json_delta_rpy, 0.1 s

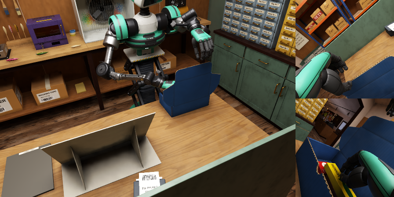R 586 -11 866, 38 41 -83, 56 62 56, 0, tips 15 42 123, 21 57 125, 4 57 125, -13 57 121, -28 59 109. L 665 34 1134, 27 -1 -96, -96 5 -27, 30, tips 15 -24 124, 21 -69 125, 4 -69 125, -13 -70 122, -28 -73 109. Base. Camera 1452 -563 1584, -76 29 -58, 40 92 -6

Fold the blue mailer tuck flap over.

{"right": {"grip": 0.16}, "left": {"position": {"x": -0.2, "y": 0.1, "z": -1.8}, "grip": 0.31}}
